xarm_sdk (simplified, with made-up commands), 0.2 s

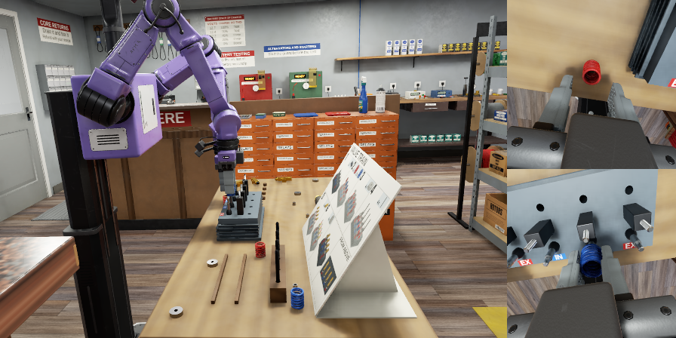R 389 -156 145, 0 0 -100, -10 -100 0, 26. L 361 64 87, 0 0 -100, -10 -99 0, 46. Base. Camera 439 -1238 474, 2 97 -25, 100 -3 -5
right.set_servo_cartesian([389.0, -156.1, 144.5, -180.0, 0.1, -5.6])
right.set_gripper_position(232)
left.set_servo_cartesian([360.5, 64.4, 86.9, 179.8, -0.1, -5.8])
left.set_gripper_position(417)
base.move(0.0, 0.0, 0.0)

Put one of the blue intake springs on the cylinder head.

right.set_servo_cartesian([389.1, -156.1, 117.4, -180.0, 0.0, -5.6])
right.set_gripper_position(2)
left.set_servo_cartesian([360.5, 64.1, 86.8, 179.8, -0.1, -5.8])
base.move(-0.1, 0.0, 0.0)
